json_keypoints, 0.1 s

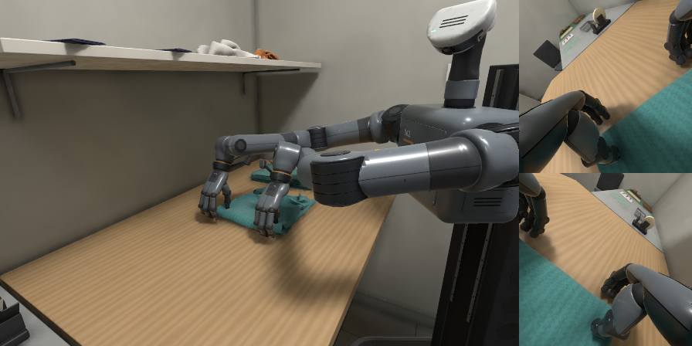R 680 -171 832, -8 -12 -99, 53 84 -14, 49, tips 17 14 124, 27 79 125, 6 80 125, -16 81 121. L 511 -60 832, -8 -12 -99, -53 -84 14, 50, tips 17 -14 124, 27 -80 125, 6 -80 125, -16 -80 121. Base. Camera 496 724 1251, 5 -95 -31, -100 -4 -3
{"right": {"points": [689.5, -157.3, 951.0, 661.3, -200.1, 837.2, 697.9, -142.2, 827.3], "thumb": [16.9, 13.7, 123.7], "index": [26.5, 79.4, 124.7], "middle": [5.6, 79.6, 124.7], "ring": [-15.6, 80.7, 121.2]}, "left": {"points": [520.7, -46.1, 950.7, 492.2, -89.1, 836.9, 529.1, -30.8, 827.0], "thumb": [17.0, -13.8, 123.6], "index": [26.5, -79.9, 125.2], "middle": [5.6, -80.1, 124.6], "ring": [-15.6, -80.3, 121.3]}, "base": [0.0, 0.0, 0.000]}

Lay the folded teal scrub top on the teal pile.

{"right": {"points": [689.4, -158.6, 943.8, 661.1, -201.3, 829.9, 698.0, -143.1, 820.2], "thumb": [17.0, 13.4, 124.0], "index": [26.3, 79.6, 124.7], "middle": [5.6, 79.1, 124.9], "ring": [-15.9, 80.4, 121.1]}, "left": {"points": [519.9, -46.0, 944.5, 491.3, -89.1, 830.7, 528.4, -30.6, 820.8], "thumb": [17.0, -13.1, 123.9], "index": [26.2, -80.1, 125.2], "middle": [5.6, -79.5, 125.1], "ring": [-15.9, -80.6, 121.2]}}
